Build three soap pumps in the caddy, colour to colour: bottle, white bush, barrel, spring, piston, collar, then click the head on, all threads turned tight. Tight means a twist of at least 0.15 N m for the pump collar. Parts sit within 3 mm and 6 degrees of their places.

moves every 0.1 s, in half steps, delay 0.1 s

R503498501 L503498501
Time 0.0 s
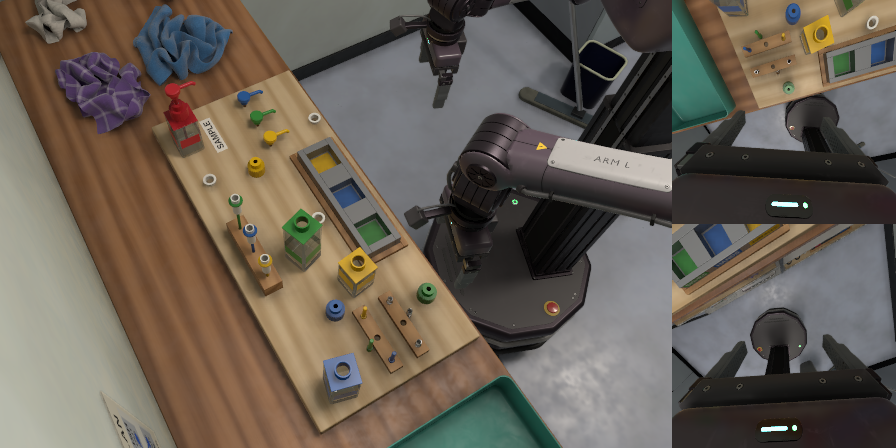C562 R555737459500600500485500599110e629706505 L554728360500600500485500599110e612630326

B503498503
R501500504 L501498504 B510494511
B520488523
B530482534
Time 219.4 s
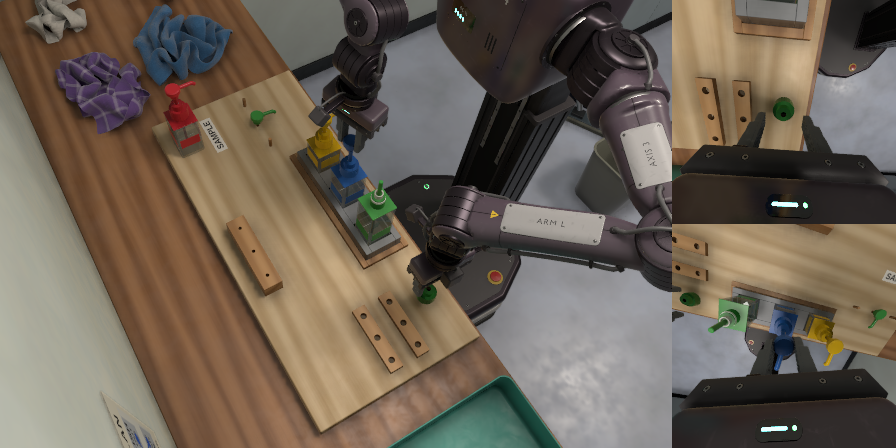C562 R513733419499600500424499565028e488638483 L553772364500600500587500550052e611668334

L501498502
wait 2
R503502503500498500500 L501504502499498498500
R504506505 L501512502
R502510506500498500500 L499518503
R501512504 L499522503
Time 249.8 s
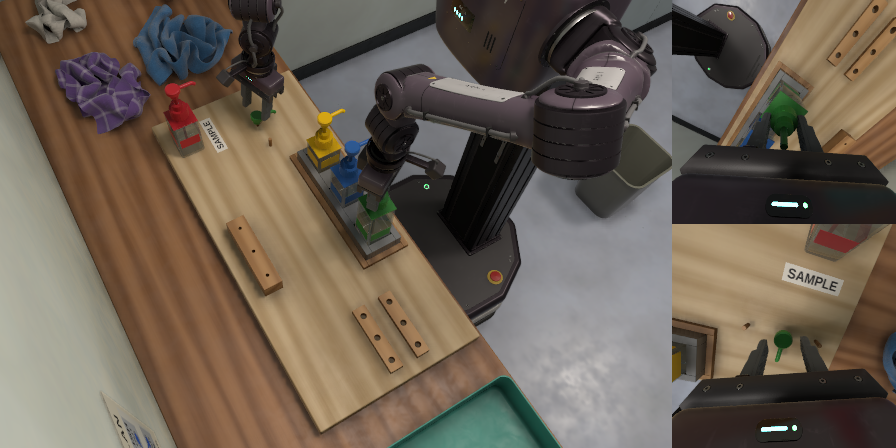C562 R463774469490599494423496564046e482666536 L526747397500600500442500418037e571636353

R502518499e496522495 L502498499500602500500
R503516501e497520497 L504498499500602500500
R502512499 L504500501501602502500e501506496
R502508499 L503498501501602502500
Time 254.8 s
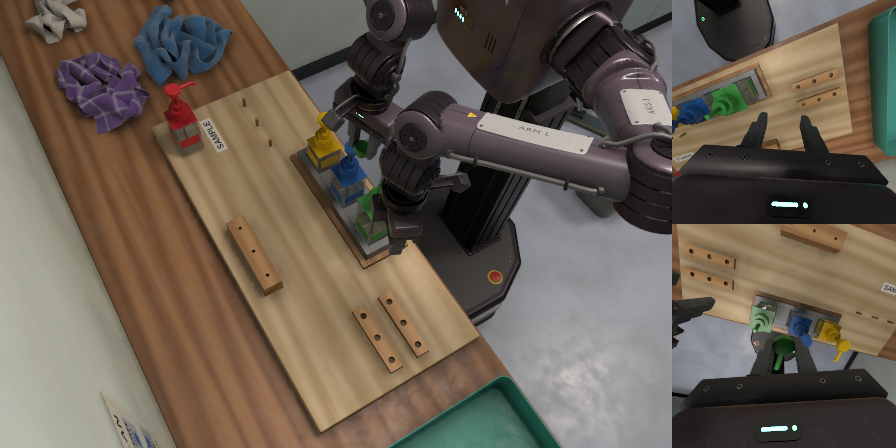C562 R519721405498600500423499564028e496632474 L531733367500600501513501401047e596642341

R533522466 L511512434497464499500
R521528481499500498500 L511514442497468499500
R510526493 L508514451498472501500
R503518501 L506512465498480501500
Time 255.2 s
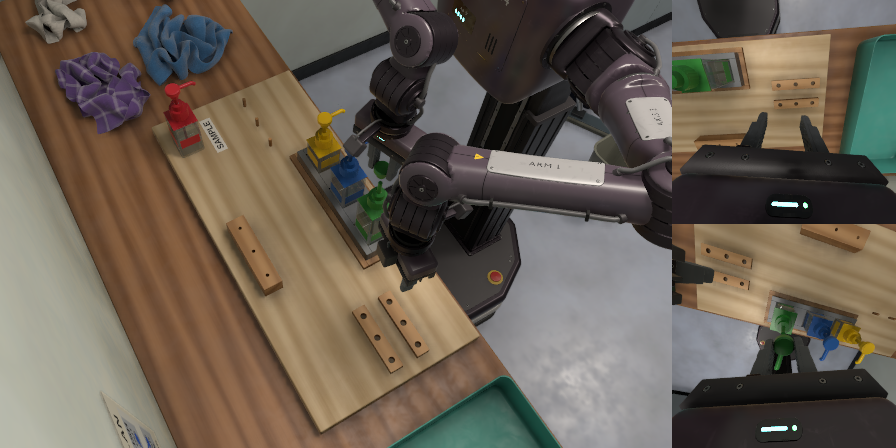C562 R526725396499600500423500564028e501635464 L533737351500600500542500409047e603647338

R501508504 L504508480500486500500
R501502504 L503504491500492500500
L503502497
L500500500498498501500
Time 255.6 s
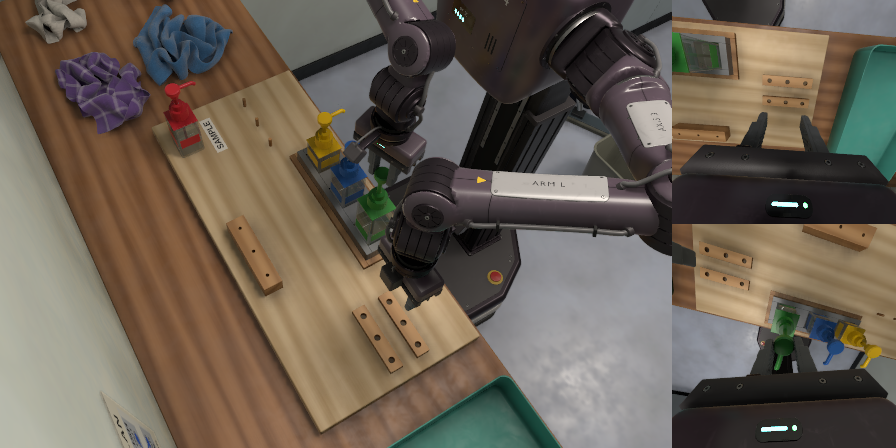C562 R526727396499600500423500564028e501636464 L534739346500600501550500413047e604648337

hold
hold
hold
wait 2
R500498506 L500496506
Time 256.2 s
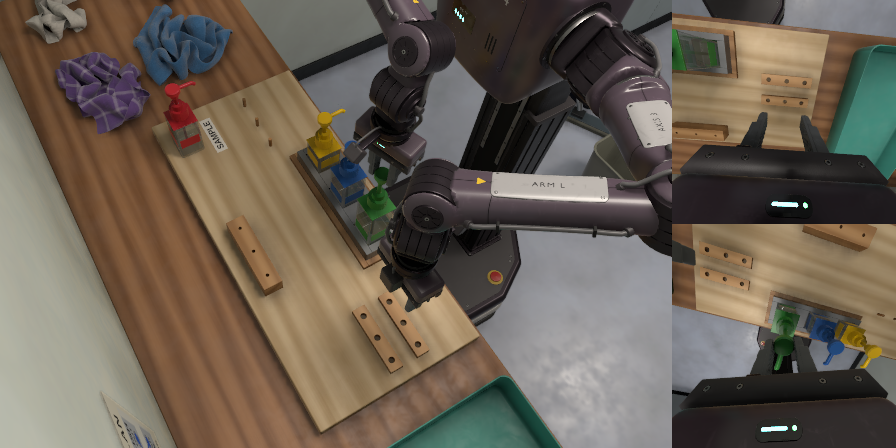C562 R526727396499600500423500564028e501636464 L533739346500600500550500414047e604648337

hold
hold
R501500504
R501500504
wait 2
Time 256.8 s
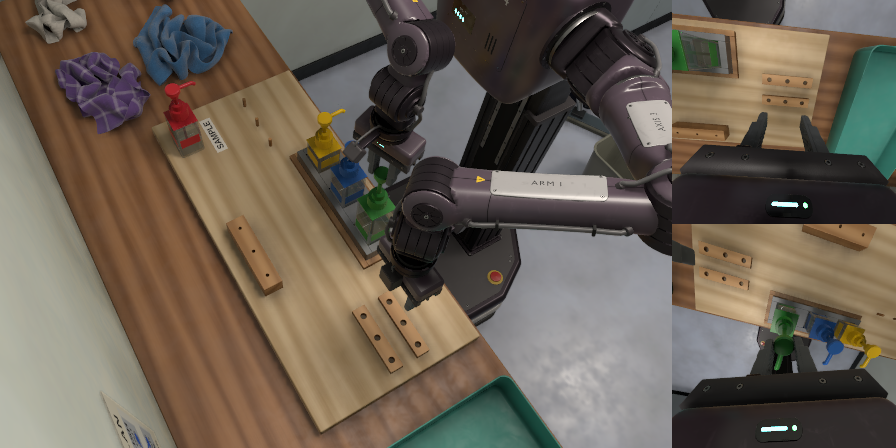C562 R526727397499600500423500564028e501636464 L533739346500600500550500414047e603648337

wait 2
R501502504500498500500
R500506506
R500510506
R501510504
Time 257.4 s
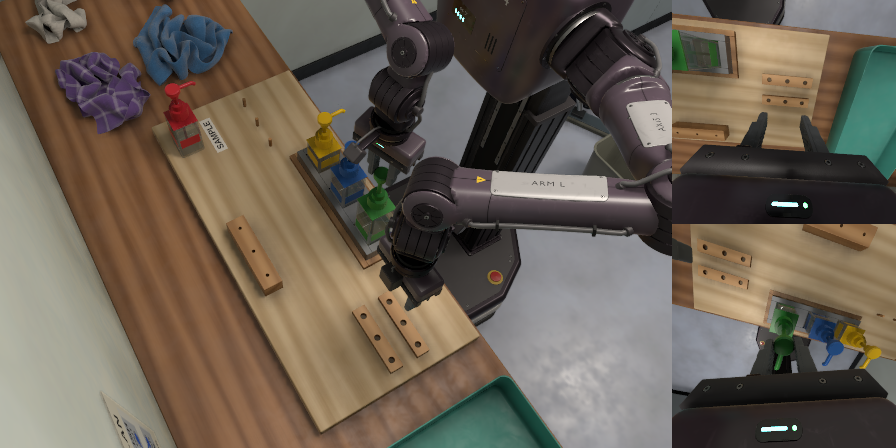C562 R526728397500600500423500563028e500636464 L533739346500600500550500414047e603648337

R501512502
R501512502
R501512504
R502516506
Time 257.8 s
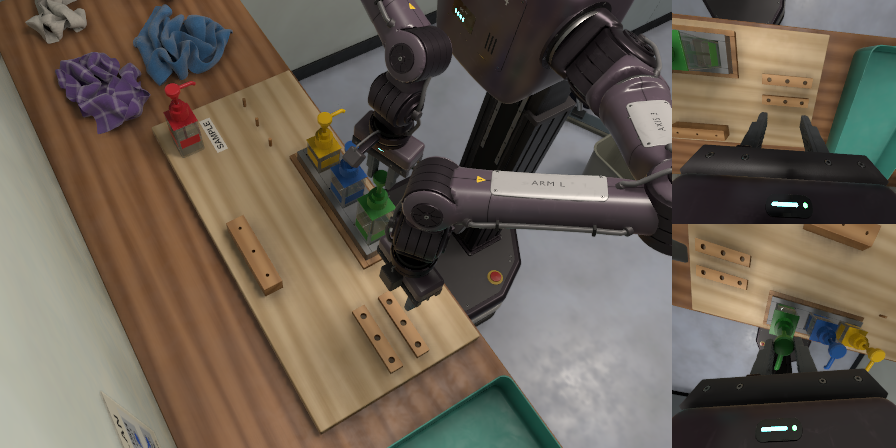C562 R526730397499600499423500563028e500637463 L533739346500600500550500414047e603648337

R500522506
R499524504
R499530504
R499534504
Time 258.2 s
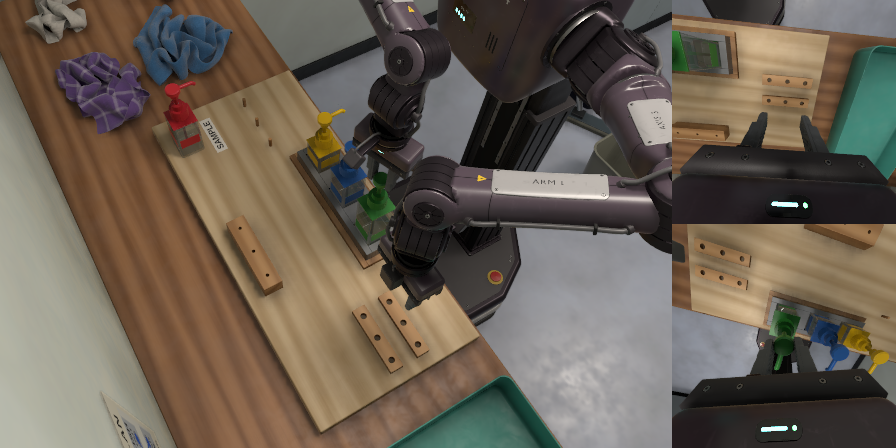C562 R526732397499600499423500563028e499639463 L533739347500600500550500414047e603648337

R500528506
R500526506501500497500
R500514506505500494500
R500502506506500492500
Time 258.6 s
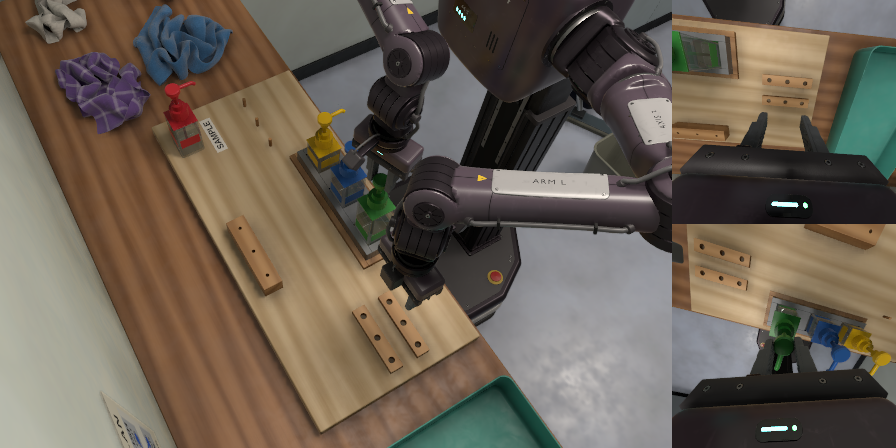C562 R526732397501600499423501563028e499640463 L533739347500600500550500414047e603648337

R502498506505500494500
R502500508503500497500
R504500507
hold
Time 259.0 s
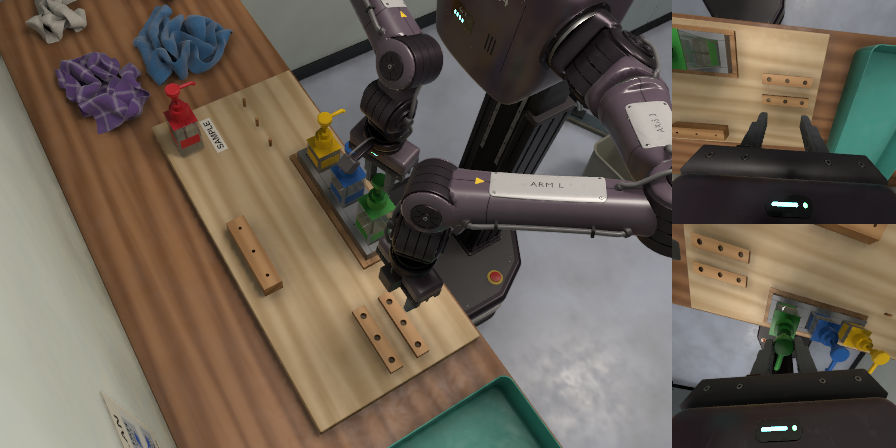C562 R526732397504600502423502564028e499640463 L533739346500600500550500414047e603648337

hold
hold
R499500504500500500512
hold
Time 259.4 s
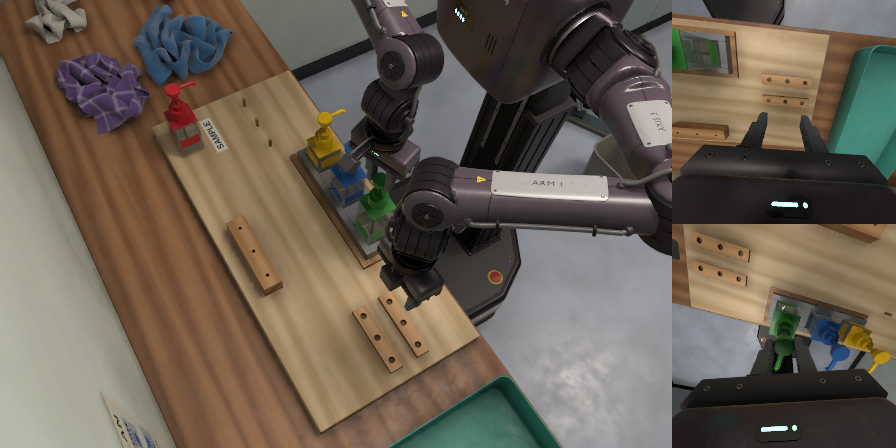C562 R526732397504600502423502564028e499640463 L533739346500600500550500414047e603648337

hold
hold
hold
hold
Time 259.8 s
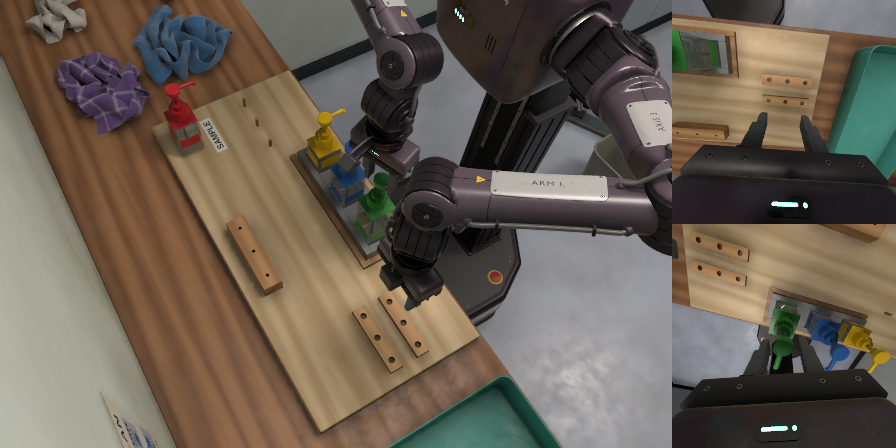C562 R526732397504600502423502564040e499640463 L533739346500600500550500414047e603648337

R501496502e506494498
R501484502
R501468504500500500520
R497450509
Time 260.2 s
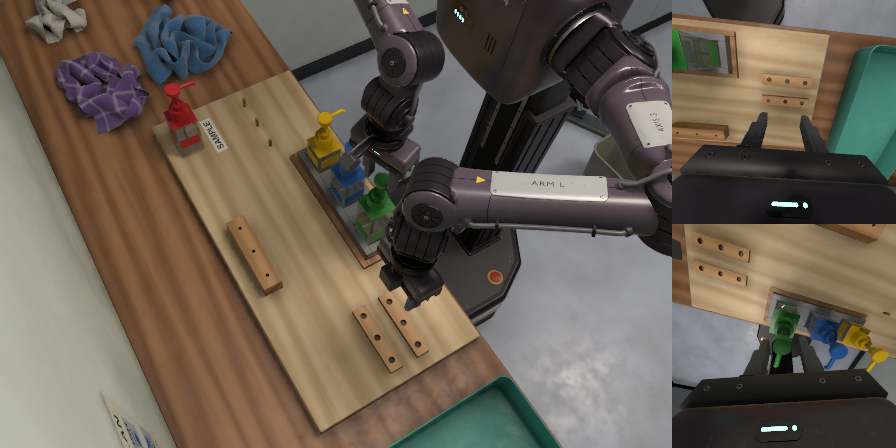C562 R526729397504600502423502563040e500638464 L533739346500600500550500414047e603648337

R487444519
R473454536
R460468552e479478553
R444474568
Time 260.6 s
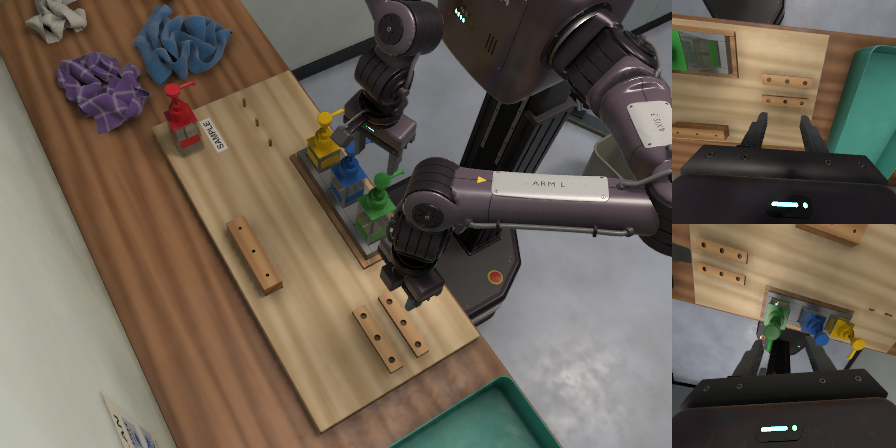C562 R521719404504600502423502563060e497632473 L533739346500600500550500414047e603648337

R437478574499500503500
R443488571e487476571
R454498559e497476556
R469504541e494492535
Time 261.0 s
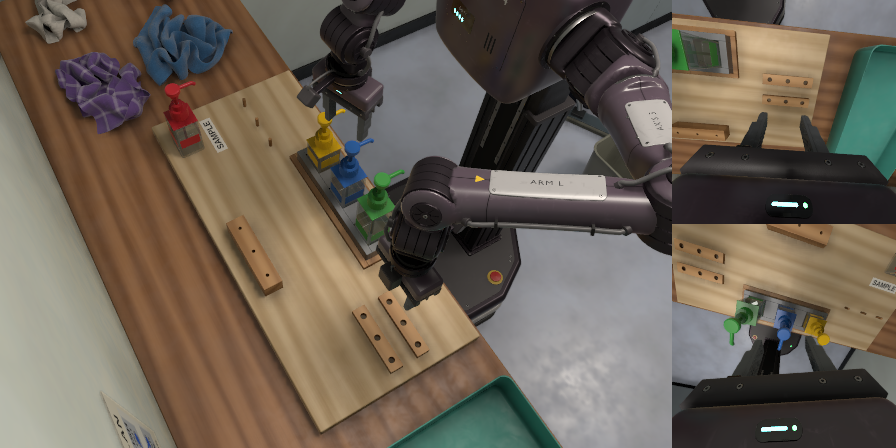C562 R508717418503600501423502563060e493628489 L533739347500600500550500414047e603648337

R479510527
R486510517
R493506511
R498502507
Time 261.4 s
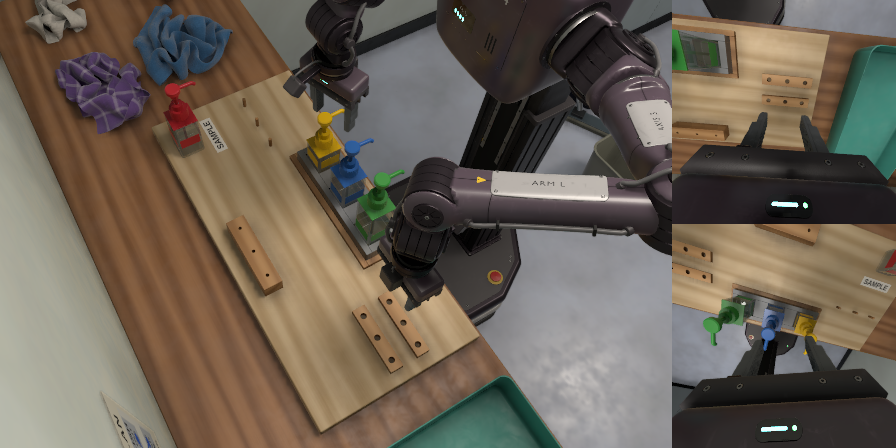C562 R504718422503600501423502563060e491628493 L533739346500600500550500414047e604648337

hold
hold
hold
hold
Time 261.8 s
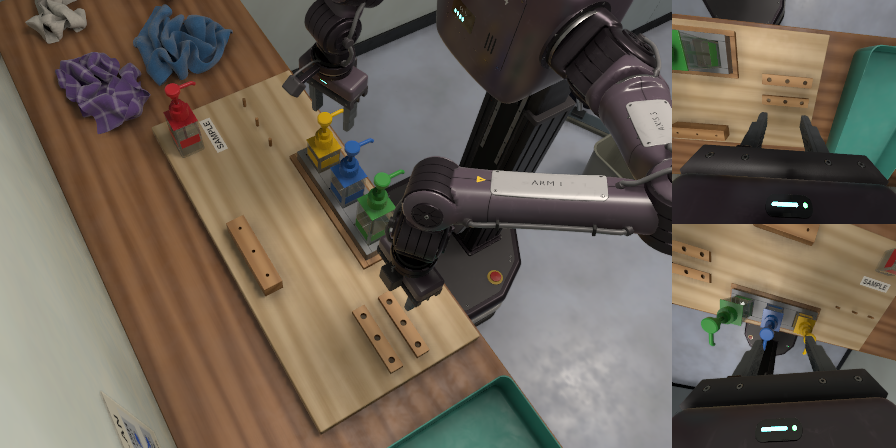C562 R504719422503600501423501563060e491628493 L533739346500600500550500414047e604648337

hold
hold
hold
hold
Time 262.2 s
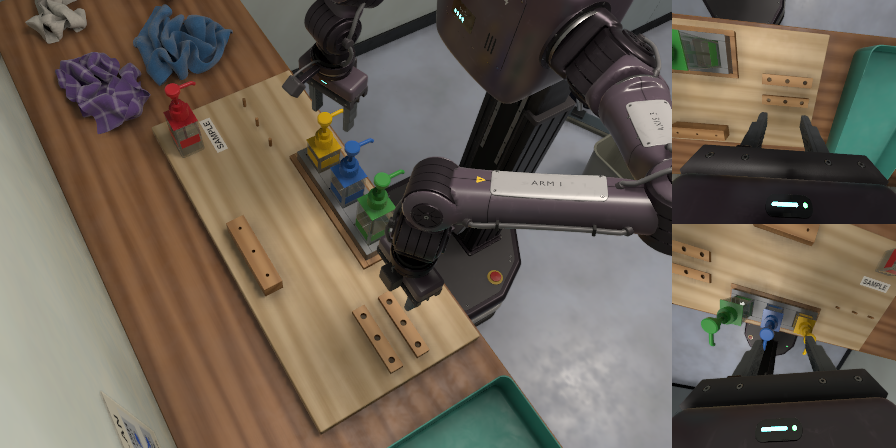C562 R504719422503600501423501563060e491628493 L533739346500600500550500414047e604648337

hold
hold
hold
hold
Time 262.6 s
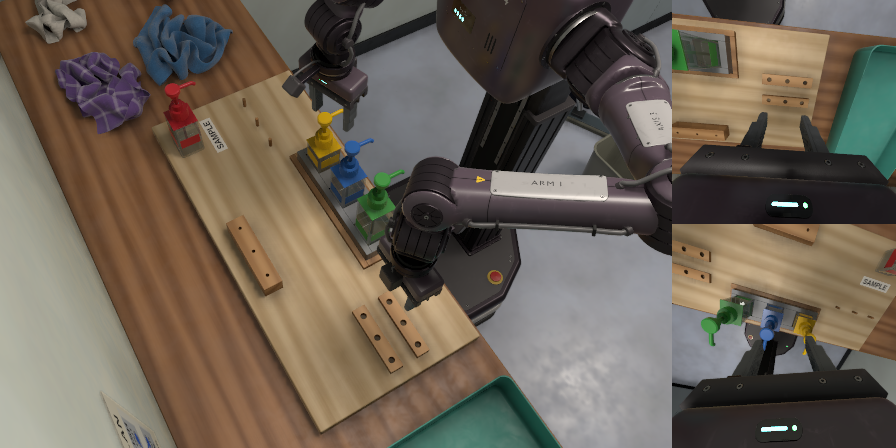C562 R504719422503600501423501563060e491628493 L533739346500600500550500414047e604648337

done
